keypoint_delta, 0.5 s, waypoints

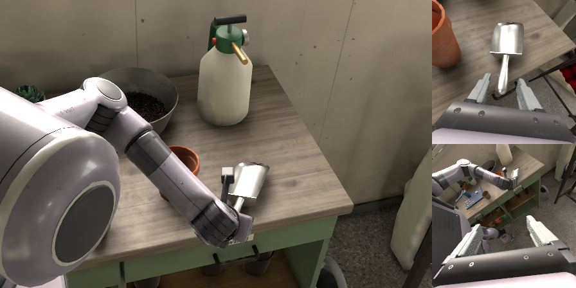R 86 626 333, -19 65 73, 96 28 0, 94. L 92 956 787, 22 74 64, 94 1 -33, 56. Camera 1783, 4 69 73, 100 -6 0

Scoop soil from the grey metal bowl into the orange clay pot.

L496518486509469526509469526
